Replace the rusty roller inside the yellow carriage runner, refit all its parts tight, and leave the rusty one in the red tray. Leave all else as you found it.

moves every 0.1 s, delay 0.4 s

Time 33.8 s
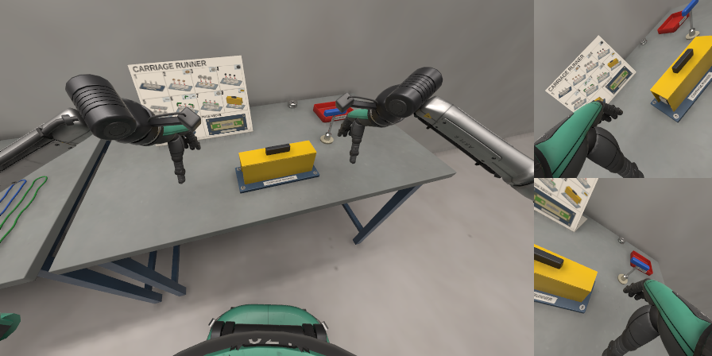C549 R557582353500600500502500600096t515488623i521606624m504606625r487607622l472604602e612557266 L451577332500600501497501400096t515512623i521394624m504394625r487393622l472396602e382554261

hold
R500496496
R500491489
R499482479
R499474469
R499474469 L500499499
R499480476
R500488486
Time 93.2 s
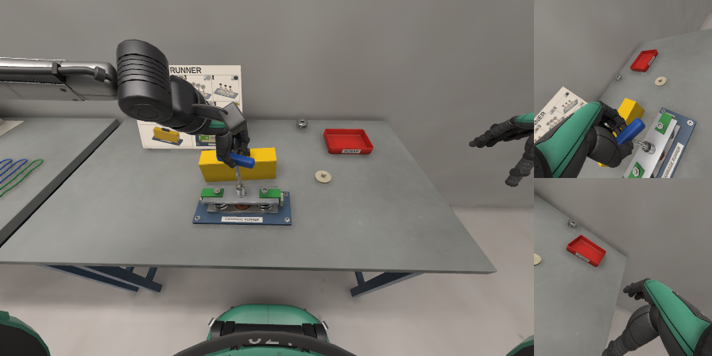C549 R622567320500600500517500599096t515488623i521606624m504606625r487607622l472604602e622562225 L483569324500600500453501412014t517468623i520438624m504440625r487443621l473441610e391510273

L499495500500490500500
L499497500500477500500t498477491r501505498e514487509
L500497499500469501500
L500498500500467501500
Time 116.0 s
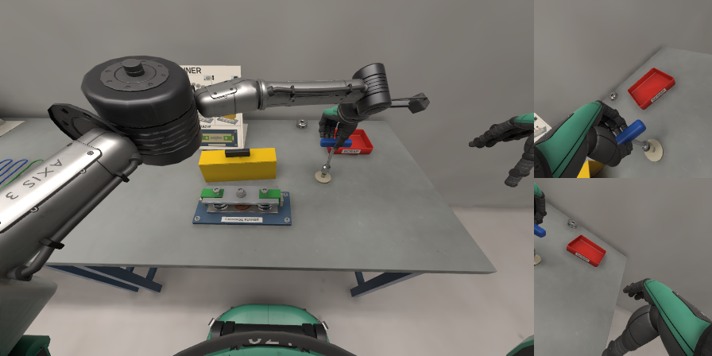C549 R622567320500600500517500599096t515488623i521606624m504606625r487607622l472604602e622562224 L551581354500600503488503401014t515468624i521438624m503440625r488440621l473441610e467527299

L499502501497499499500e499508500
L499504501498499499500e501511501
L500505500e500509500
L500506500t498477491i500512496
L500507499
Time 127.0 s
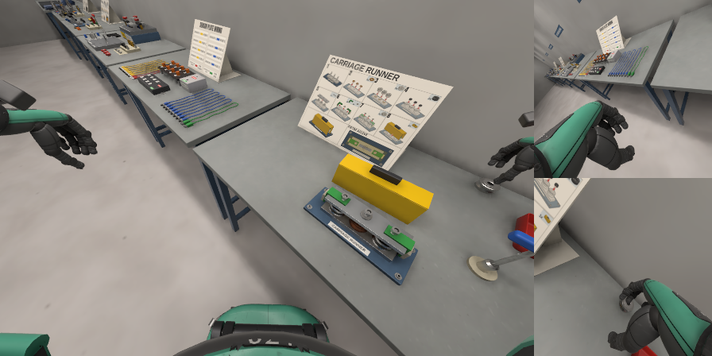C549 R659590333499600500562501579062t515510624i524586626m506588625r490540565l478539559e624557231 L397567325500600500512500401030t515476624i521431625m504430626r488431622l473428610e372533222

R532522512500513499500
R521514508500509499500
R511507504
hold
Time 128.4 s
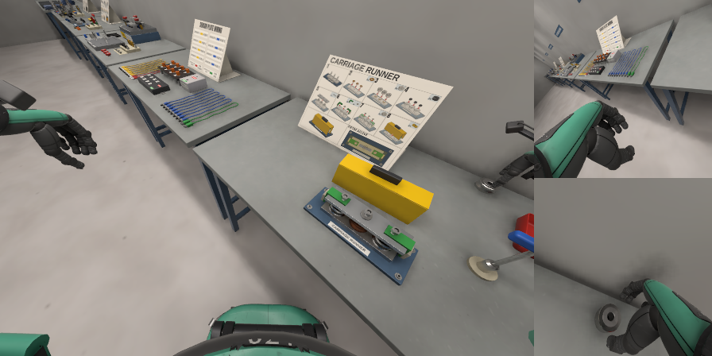C549 R685607342500600500585500552068t515506624i524588626m506589625r490540566l478539559e616558260 L397567325500600500512500401030t515476624i521431625m504430626r488431622l473428610e372533222

R499502501500501500500
R498505503
R497509504
R499511502
R500512500
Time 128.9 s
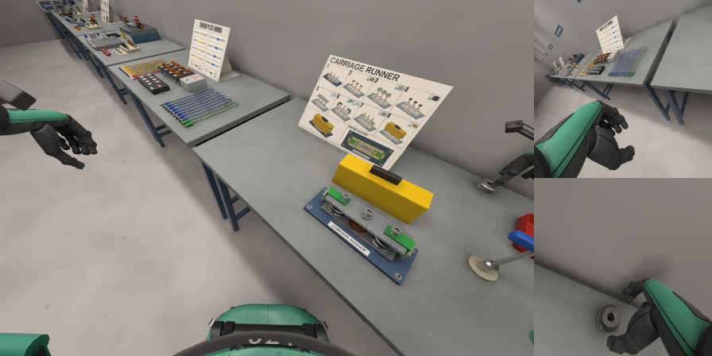C549 R685607343500600500586500552068t515506624i524588626m506589625r490540566l478539559e616558260 L397567325500600500512500401030t515476624i521431625m504430626r488431622l473428610e372533222

R500512500
R500513500
R500511500
R500508499
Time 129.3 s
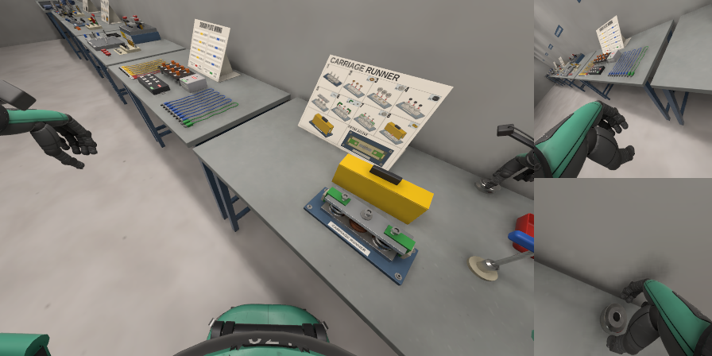C549 R685612344500600500586500552068t515506624i524588626m506589625r490540566l478539559e614559262 L397567325500600500512500401030t515476624i521431625m504430626r488431622l473428610e372532222

hold
hold
hold
Rt500506500i500496500m500495500
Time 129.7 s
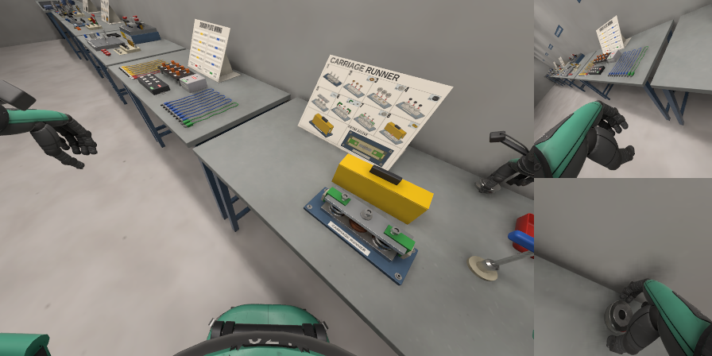C549 R684617344500600500586500552068t515506624i524588626m506589625r490540566l478539559e613560263 L397567325500600500512500401030t515476624i521431625m504430626r488431622l473428610e372532222

hold
Ri500496500m500495500
Rt500505500i500496500m500495500
Ri500496500m500495500
Rt500504500i500495500m500495500
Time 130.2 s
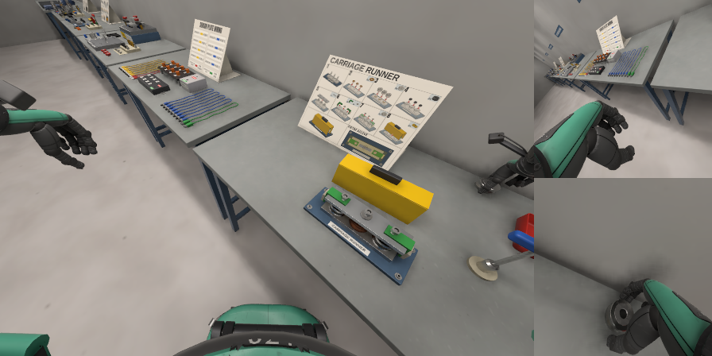C549 R684617344500600500586500552061t515509624i524585626m506585625r490540566l478539559e613560263 L397567325500600500512500401030t515476624i521431625m504430626r488431622l473428610e372533222

Rt500504500i500495500m500495500
Ri500495500m501500500
Rt500501500i500499500m500499500
R500500500t500508499i499496499m500496499r500500499
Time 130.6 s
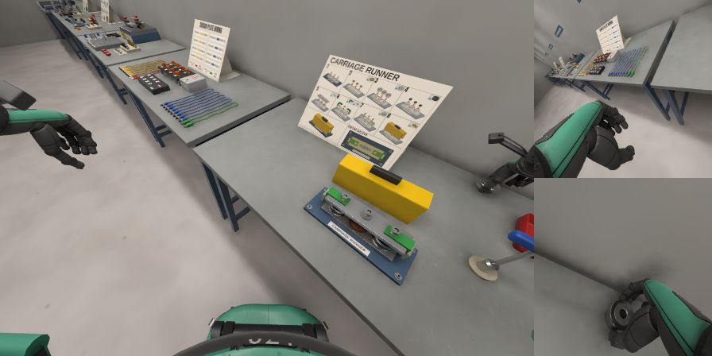C549 R684617344500600500586500552051t515514624i524581626m506580625r490540566l478539559e613560263 L397567325500600500512500401030t515476624i521431625m504430626r488431622l473428610e372533222

Rt501517498i499492499m500491498r500500497l501500497
Rt501522496i499489498m500489497
R500496500r500500497
R500489500t501523495i499488498m500488497r500500497l501500498
R495482499501499500500l500500498
R486478497501497500500r500500497l500500498
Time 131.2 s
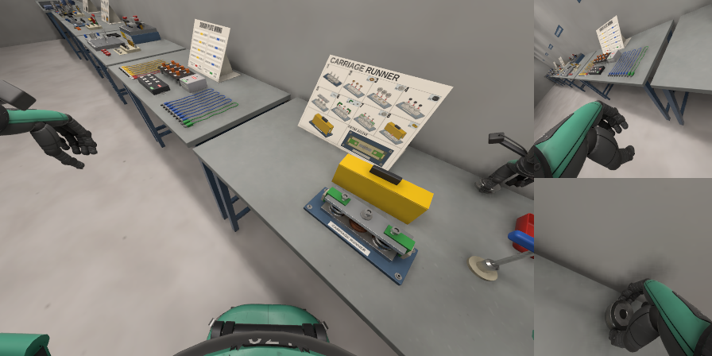C549 R685617344500600500586500551048t515515624i524578625m506578625r490540564l479539558e613560263 L397567325500600500512500401030t515476624i521431625m504430626r488431622l473428610e372532222

R474476493500494499500r500500497l500500498
R463474491500492500500
R456473489500490500500r500501497l500501498
R453474489500489501500
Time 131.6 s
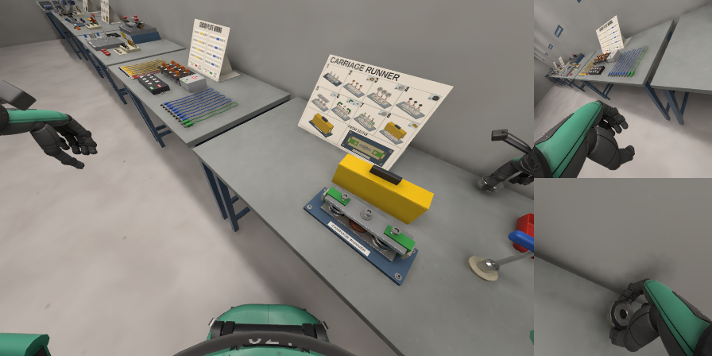C549 R683613343500600500585500552047t515516624i524578625m506578625r491540561l479539555e615561257 L397567325500600500512500401030t515476624i521431625m504430626r488431622l473428610e372532221

R452474489499489501500e512486468
R453474489499489501500t502522495r499501499l500501499e510484473
R453475489500489501500
R453475488500490501500
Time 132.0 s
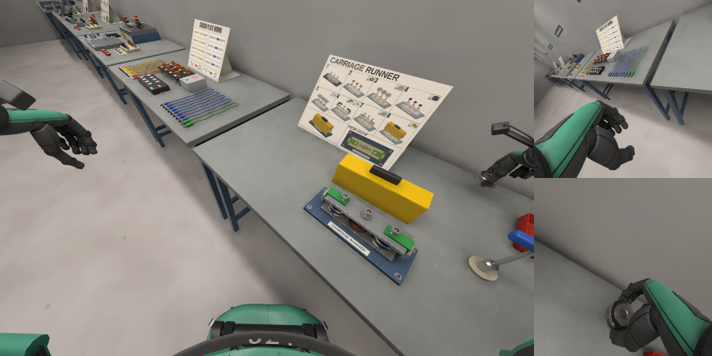C549 R670604340501600501580499561047t515516624i524578625m506578625r491540558l479540553e620561244 L397567325500600500512500401030t515476624i521431625m504430626r488431622l473428610e372532222

R453475488499490501500t502522496m499488497r500501499l500501499
R454475489499489501500
R454475489499489500500
R454475488500489500500
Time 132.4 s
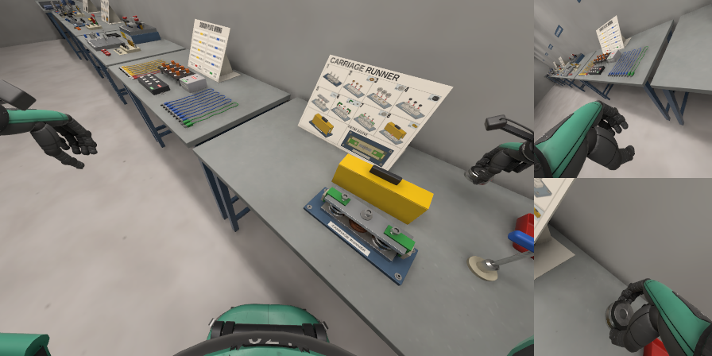C549 R647593335501600501568499574047t515516624i524578625m506578625r490541557l478541551e625556230 L397567325500600500512500401030t515476624i521431625m504430626r488431622l473428610e372533222

R454475488500490501500
R455475488499490501500
R461478490499491501500e503493502
R471483493500493501500e503493502
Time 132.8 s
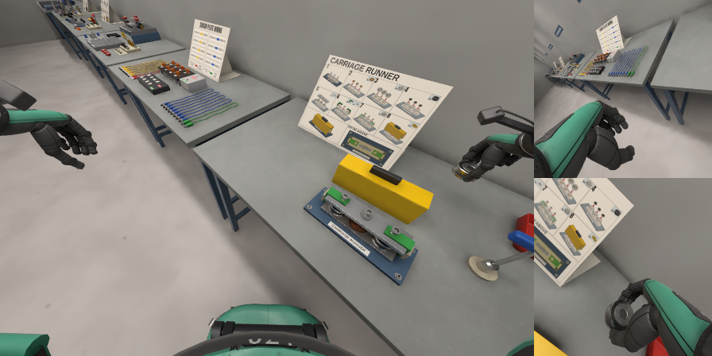C549 R628583330501600500556499583047t515516624i524578625m506578625r490542556l478542551e624558227 L397567325500600500512500401030t515476624i521431625m504430626r488431622l473428610e372532222

R483489496500496501500
R493494498
hold
hold
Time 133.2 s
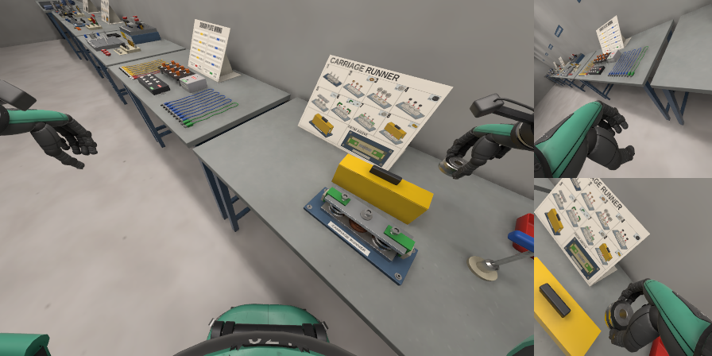C549 R610574325500600500544500590047t516516624i524578625m506577625r490542556l478542551e625557227 L397567325500600500512500401030t515476624i521431625m504430626r488431622l473428610e372533222

hold
B500500495
B500500485
B501501472
B501501461
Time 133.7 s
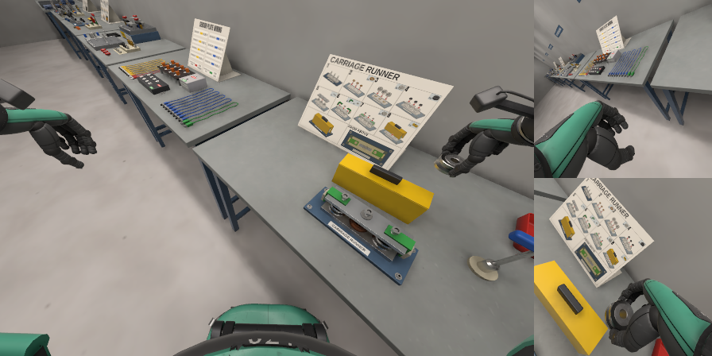C549 R607573324500600500542500591047t516516624i524578625m506577625r490542556l478542551e625556227 L397567325500600500512500401030t515476624i521431625m504430626r488431622l473428610e372532221

B501501451
B501501443
B502501435
B502501429
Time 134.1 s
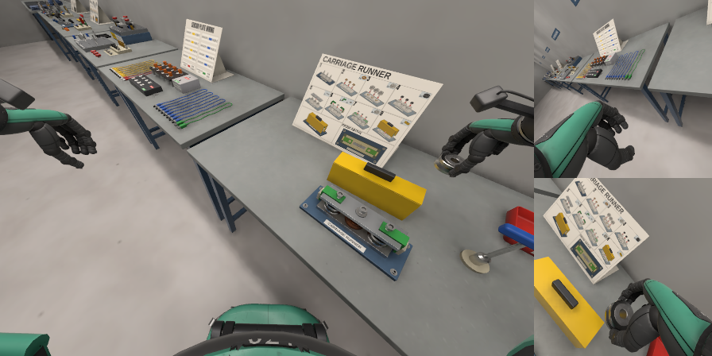C549 R607573324500600500542500591047t516516624i524578625m506577625r490542556l478542551e625556225 L397567325500600500512500401030t515476624i521431625m504430626r488431622l473428610e372533224

B502501424
B502501421
B502501420
B501502421
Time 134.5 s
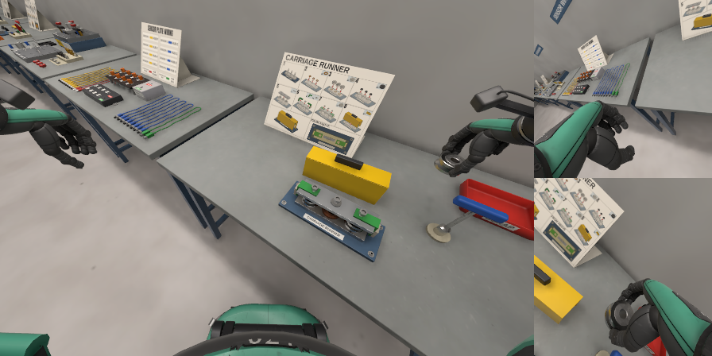C549 R607572324500600500542500591047t516516624i524578625m506577625r490542556l478542551e625556224 L397567325500600500512500401030t515476624i521431625m504430626r488431622l473428610e372532225

B501502424
B502501428
R499498499500500499500 B502501434
B501501442
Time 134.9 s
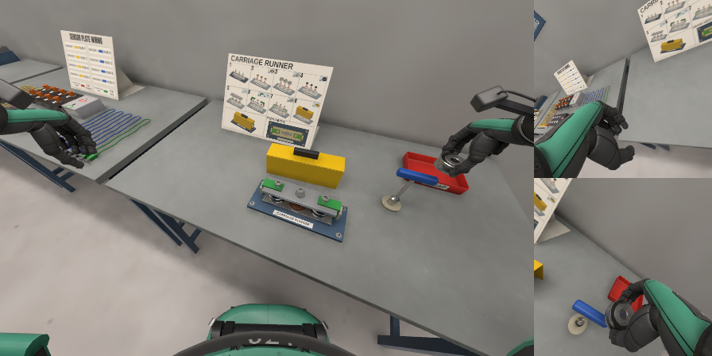C549 R607573324499600500542500591047t516516624i524578625m506577625r490542556l478542551e625556224 L397567325500600500512500401030t515476624i521431625m504430626r488431622l473428610e372532225

B501501451
B501501461
B501501472
B501500484
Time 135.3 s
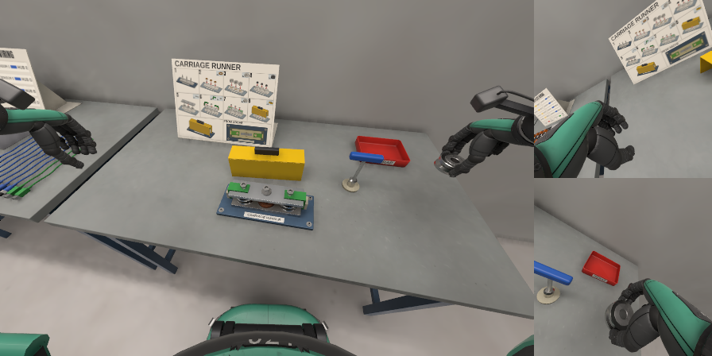C549 R607573324500600500542500591047t516516624i524578625m506577625r490542556l478542551e625556225 L397567325500600500512500401030t515476624i521431625m504430626r488431622l473428610e372532224

hold
hold
hold
R490503498
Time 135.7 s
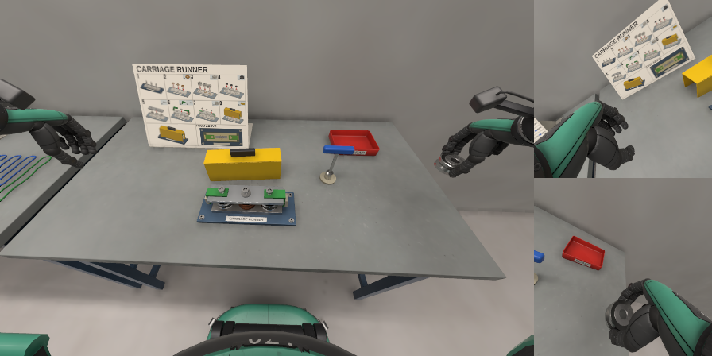C549 R607573324500600500542500591047t516516624i524578625m506577625r490542556l478542551e625556227 L397567325500600500512500401030t515476624i521431625m504430626r488431622l473428610e372532222

R479510497
R467518495
R457523494
R452525493
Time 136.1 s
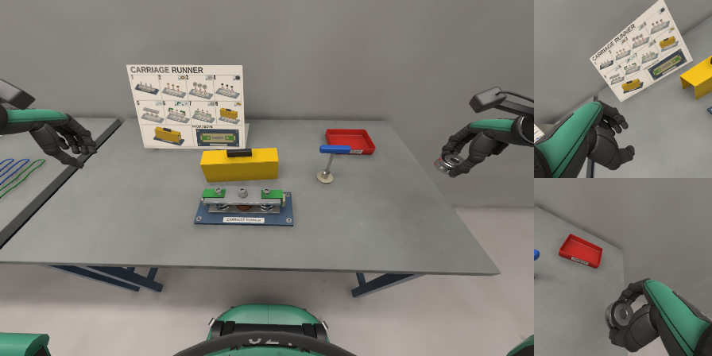C549 R607573324500600500542500591047t516516624i524578625m506577625r490542556l478542551e625556227 L397567325500600500512500401030t515476624i521431625m504430626r488431622l473428610e372532222

R452525492500500501500e502489516
R453526492t500523496i499489499r500501500e494511521
R452527493
R451527493499500501500
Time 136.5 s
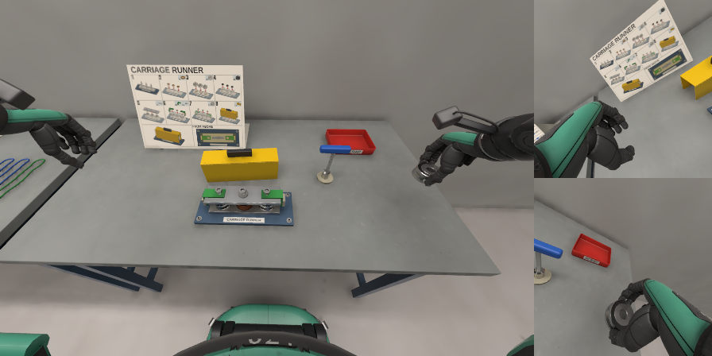C549 R591582322501600500542500591047t516516624i524578625m506577625r490542556l478542551e626553230 L397567325500600500512500401030t515476624i521431625m504430626r488431622l473428610e372532221

R451526492
R451525489
R453525484
R454525480
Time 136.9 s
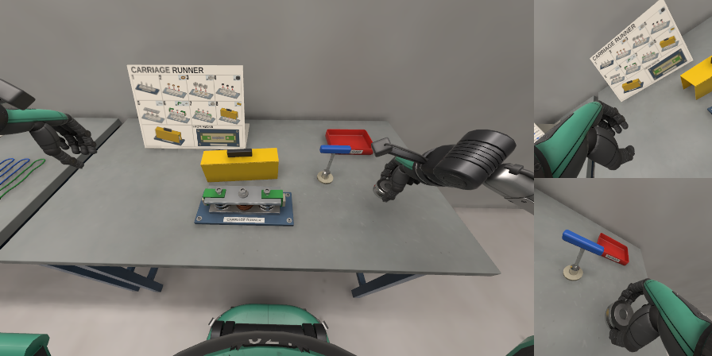C549 R571593319500600500542500591047t515516624i524577626m506578625r490543556l478542551e620564239 L397567325500600500512500401030t515476624i521431625m504430626r488431622l473428610e372532222

R457524479500499501500
R466518483
R476513488
R488506493
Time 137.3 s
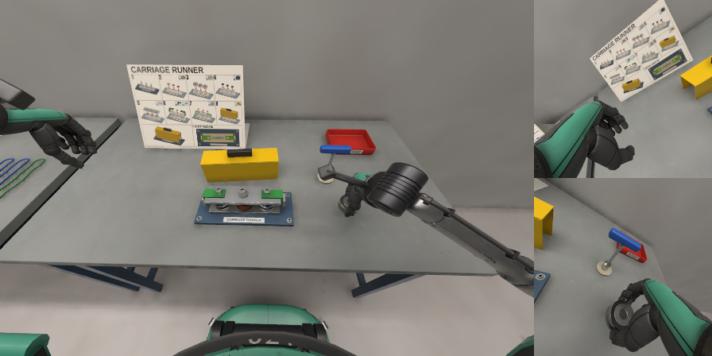C549 R550605313500600500542501591047t514516625i524577626m506578625r490543556l478542551e608579245 L397567325500600500512500401030t515476624i521431625m504430626r488431622l473428610e372532221

R496501497t502523495
hold
hold
hold
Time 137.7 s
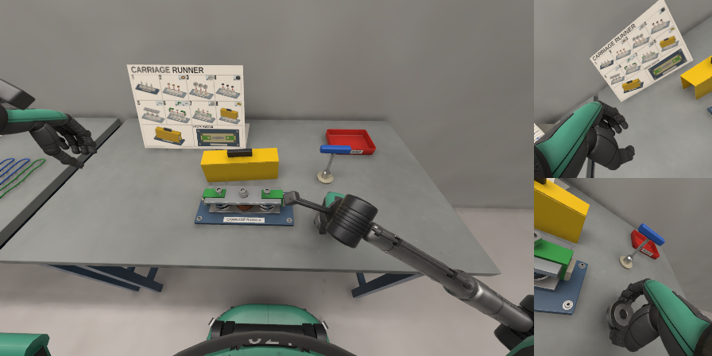C549 R538612307499600500541501591047t514516625i524577626m506578625r490543556l478542551e602586246 L397567325500600500512500401030t515476624i521431625m504430626r488431622l473428610e372532222

hold
R501499499
R502499499
hold
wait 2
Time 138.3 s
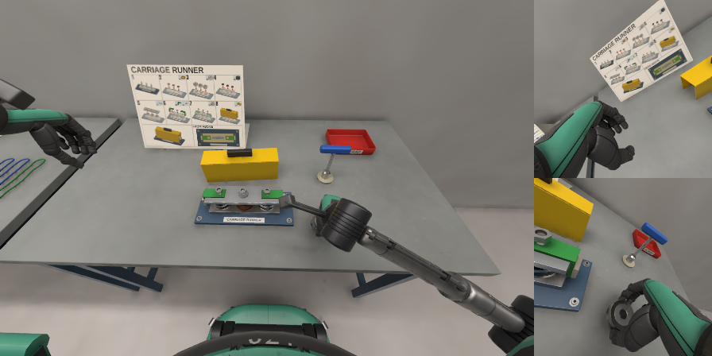C549 R537612307499600500541501591047t515516624i524577626m506578625r490543556l478542551e601586246 L397567325500600500512500401030t515476624i521431625m504430626r488431622l473428610e372532221

Lt500501501i500498501
Lt500508502i500489502m500494501r500505498l500501499
Lt500521502i501477502m501482502r501521485l503514495
Lt500530499i502469499m502471501r502528467l506529480
Rt503523495i499489498 Lt500528497m502470499r502524453l506530463
Lt500518496i501485496r501508462l503518458
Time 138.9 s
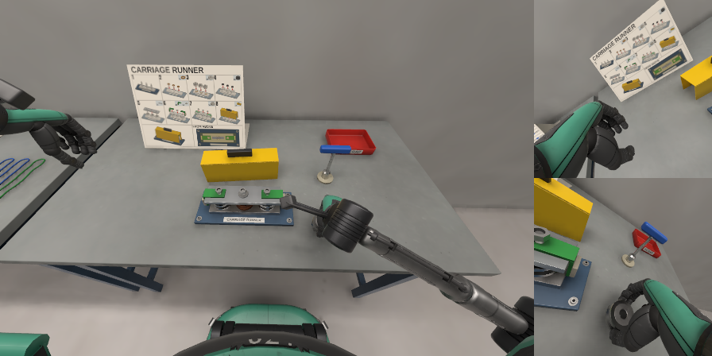C549 R537612307499600500541501591047t515516624i524577626m506578625r490543556l478542551e602586246 L397567325500600500512500401032t515477625i521430626m504430626r488431622l473428610e372532221

Li501494498m501490498r501501478l501505473
Lr500499492
Lr500500498
Lr500500498l500500498
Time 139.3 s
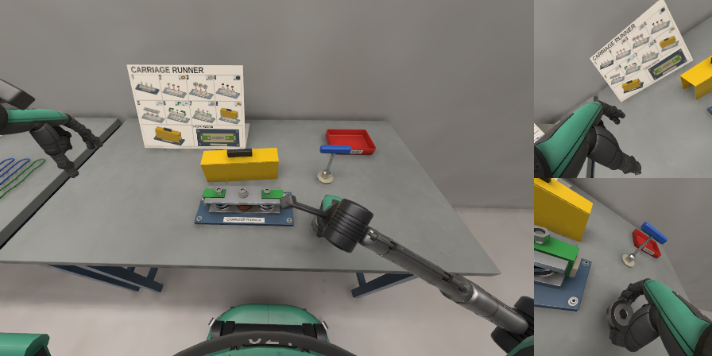C549 R537612307499600500541501591047t515516624i524577626m506578625r490543556l478542551e602586246 L397567325500600500512500401093t515507625i523399626m505399627r490461581l479460582e372532221

hold
R500501499
R500505499501500501500 Ll500500498
R501507499502500501500
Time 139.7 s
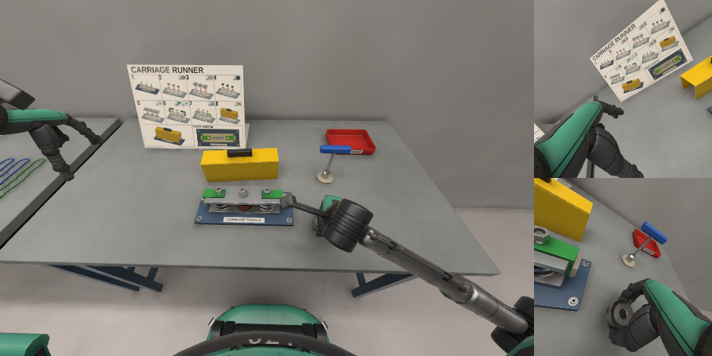C549 R537612307499600500541501591047t516516624i524578626m506578625r490543556l478542551e602586246 L397567325500600500512500401096t515512623i524395625m506393625r490460567l479461562e372532221

R500508499t501520496i499490498m500490498
R500505500t500509499i499495499m500496499e502498500
R500501500t500499500i500501500m500501500
hold
Rt500499500i500502500m500502500
